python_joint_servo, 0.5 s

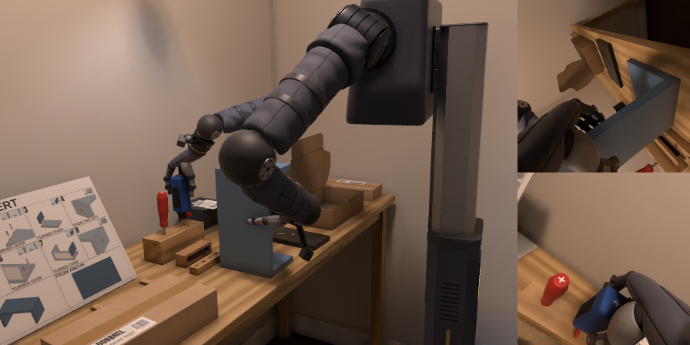R joints 63 9 -85 64 29 -64 76, 654 -11 178, 1 2 -100, 99 -12 1, 60, tips 15 11 124, 24 86 125, 6 85 125, -10 40 66, -21 39 59. L joints 34 52 -109 116 -74 -45 26, 353 93 153, 96 -10 -26, 14 98 15, 48, tips 15 -15 124, 21 -78 126, 4 -78 125, -13 -80 121, -28 -81 109. Torso joints 847. Base. Camera -181 1200 569, 42 -88 -23, -91 -42 -4
right.servo_j([1.102, 0.163, -1.490, 1.122, 0.512, -1.117, 1.321])
right.gripper.move(0.060)
right.move_thumb(0.015, 0.011, 0.124)
right.move_index(0.024, 0.086, 0.125)
right.move_middle(0.006, 0.085, 0.125)
right.move_ring(-0.010, 0.040, 0.066)
right.move_little(-0.021, 0.039, 0.059)
left.servo_j([0.588, 0.903, -1.909, 2.033, -1.286, -0.791, 0.461])
left.gripper.move(0.048)
left.move_thumb(0.015, -0.015, 0.124)
left.move_index(0.021, -0.078, 0.126)
left.move_middle(0.004, -0.078, 0.125)
left.move_ring(-0.013, -0.080, 0.121)
left.move_little(-0.028, -0.081, 0.109)
torso.move(0.847)
base.move(0.000, 0.000, 0.000)

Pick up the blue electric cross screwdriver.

right.servo_j([1.076, 0.148, -1.494, 1.080, 0.489, -1.082, 1.325])
right.gripper.move(0.062)
right.move_thumb(0.015, 0.008, 0.124)
right.move_index(0.023, 0.086, 0.125)
right.move_ring(-0.010, 0.040, 0.067)
right.move_little(-0.021, 0.039, 0.060)
left.servo_j([0.607, 0.885, -1.887, 1.994, -1.272, -0.759, 0.486])
left.gripper.move(0.040)
left.move_thumb(0.015, -0.017, 0.124)
left.move_index(0.021, -0.076, 0.125)
left.move_middle(0.004, -0.076, 0.125)
left.move_ring(-0.013, -0.078, 0.121)
left.move_little(-0.028, -0.079, 0.110)
